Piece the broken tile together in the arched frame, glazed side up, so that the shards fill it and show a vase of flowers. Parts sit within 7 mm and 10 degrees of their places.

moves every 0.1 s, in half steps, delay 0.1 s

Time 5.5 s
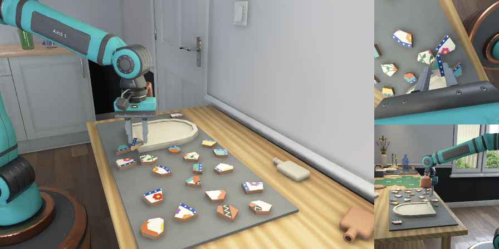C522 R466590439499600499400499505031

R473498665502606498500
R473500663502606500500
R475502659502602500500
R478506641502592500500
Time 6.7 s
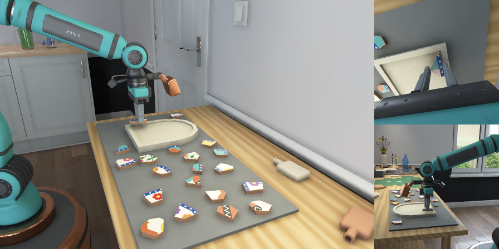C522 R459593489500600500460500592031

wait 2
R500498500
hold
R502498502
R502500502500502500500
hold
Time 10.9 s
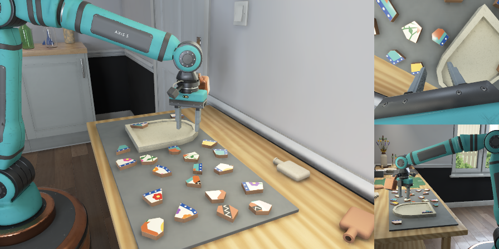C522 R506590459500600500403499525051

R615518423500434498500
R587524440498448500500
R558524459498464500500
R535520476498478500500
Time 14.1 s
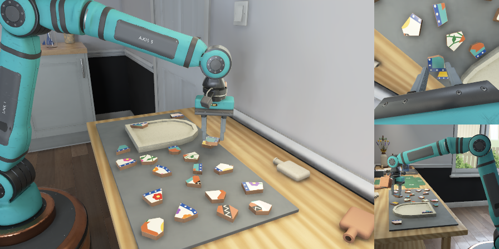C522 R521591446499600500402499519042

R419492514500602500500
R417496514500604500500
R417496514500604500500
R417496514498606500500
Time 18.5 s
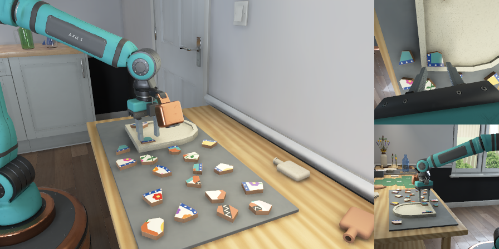C522 R472594453500600501579500561047

R601478434500470500500
R623484421500464500500
R636490410500460498500
R642496408500458498500
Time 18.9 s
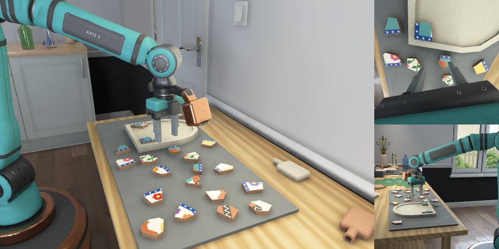C522 R490590442499600501567500574055

R642500406500458498500
R640506410498458498500
R625514418498462498500
R601522434500468498500
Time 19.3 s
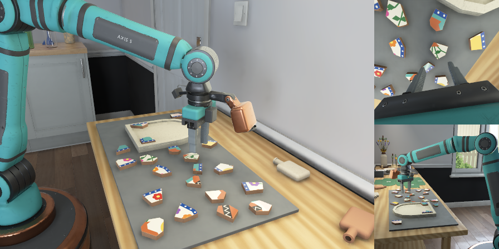C522 R513591427500600500547500588055

R572524453500478498500
R547522468500486498500
R525516483
hold
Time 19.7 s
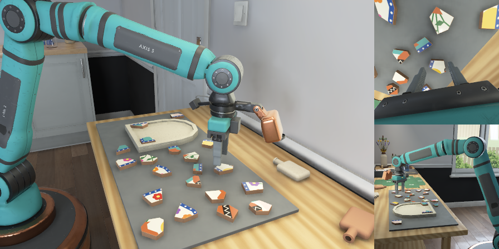C522 R526595419500600501535500593055

hold
hold
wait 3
R498508500500498500500
R500520500
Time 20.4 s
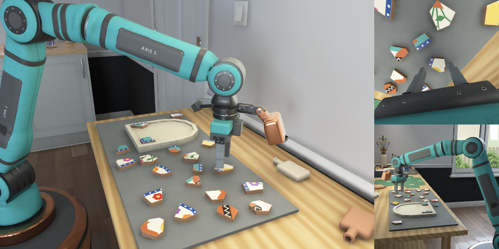C522 R527596418500600500535500594055

R500526500
R500524500
R498516500
R496510500
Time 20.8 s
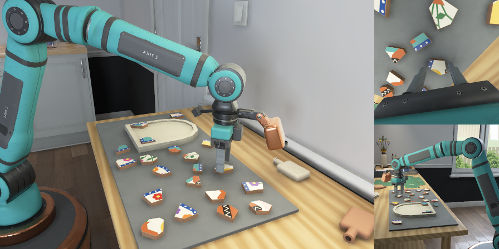C522 R527600418500600500534500594055

R496506500
R498502500500500500486
hold
hold
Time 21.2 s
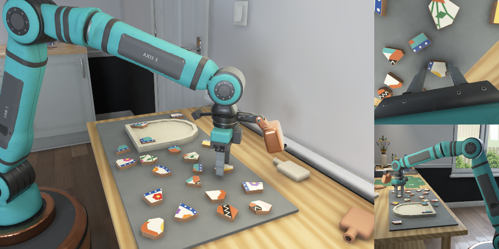C522 R527602418500600500534500594054

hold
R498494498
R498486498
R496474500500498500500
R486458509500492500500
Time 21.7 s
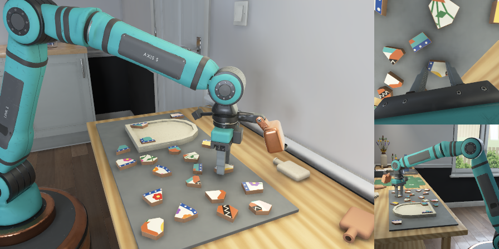C522 R527601418500600500534500594045

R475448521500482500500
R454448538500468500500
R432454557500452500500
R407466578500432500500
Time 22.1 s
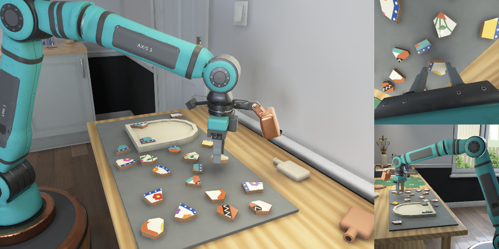C522 R523594422500600500523500597046

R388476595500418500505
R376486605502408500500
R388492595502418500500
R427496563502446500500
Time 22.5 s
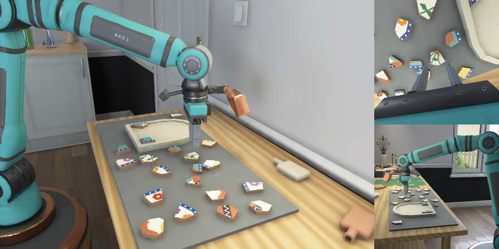C522 R505590438500600500476500597041

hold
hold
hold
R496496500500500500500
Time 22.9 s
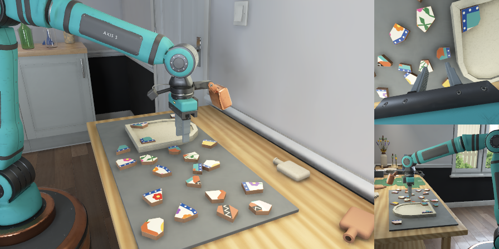C522 R499590443500600500460500592041

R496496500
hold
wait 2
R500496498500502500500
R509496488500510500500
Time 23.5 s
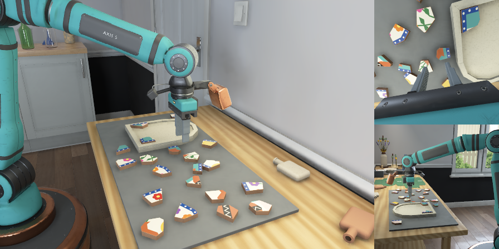C522 R499590443500600500460500592041

R525498473500520500500
R550502448500538500500
R571506429500554500513
R582514416500564500500
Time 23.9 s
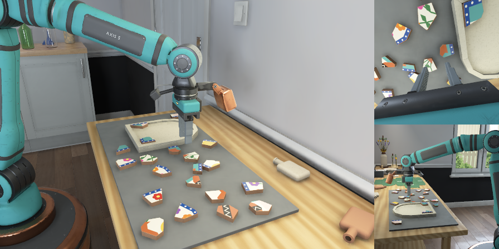C522 R502590440500600500469500595041

R580520416500562498500
R563524433500550498500
R542522454498534498500
R523514475498518500500
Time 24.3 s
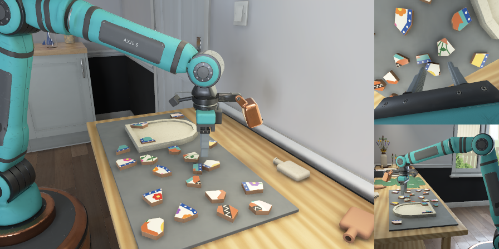C522 R515593426500600501504499600054

R510506490498508500500
hold
hold
hold
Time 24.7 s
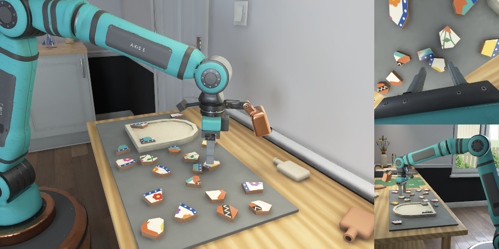C522 R519596423500600500512500599054

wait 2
R498508498
R496520498
R496528498
R496526500
